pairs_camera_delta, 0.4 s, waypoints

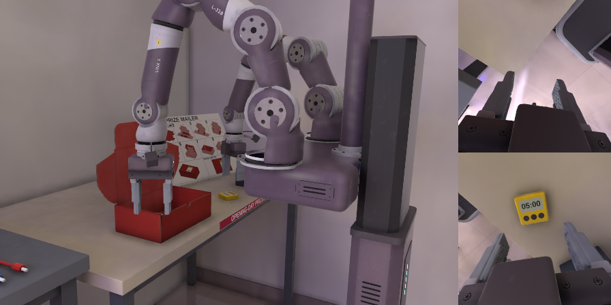R 14 81 1469, -2 99 17, -54 -15 83, 84. L -175 127 922, -1 98 18, 100 1 0, 58. Base. Camera 435, 2 -98 -18

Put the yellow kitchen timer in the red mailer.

R: position x=-16 y=+71 z=+3 rotation rx=+0.8 ry=-0.7 rz=-0.4 | L: position x=-1 y=+0 z=+0 rotation rx=-0.1 ry=+0.0 rz=+0.0 | base forward=+0 left=+0 turn_left=+0.0
